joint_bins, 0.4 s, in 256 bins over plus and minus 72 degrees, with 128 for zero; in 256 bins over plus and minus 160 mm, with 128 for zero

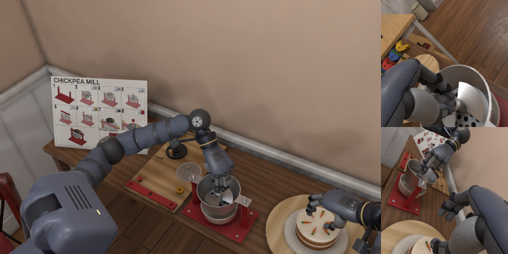R joints 91 53 -79 66 140 -82 -71, 584 -263 228, 3 34 -94, 7 94 34, 36, tips 15 21 124, 24 73 126, 6 72 125, -10 40 66, -21 39 60. L joints 77 28 -63 79 109 -86 -56, 535 58 149, -3 -6 -100, 29 95 -6, 3, tips 15 -37 125, 24 -52 125, 5 -57 125, -10 -43 56, -22 -42 50. Torso joints 568. Camera -11 -473 1096, 49 56 -67, 70 -71 -9

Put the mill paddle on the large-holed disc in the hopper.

128 128 128 128 128 128 128 96 128 128 128 128 128 128 128 128 128 128 128 128 128 128 128 128 129 125 128 129 130 127 0 127 137 131 129 124 129 128 122 131 128 128 128 128 128 128 128
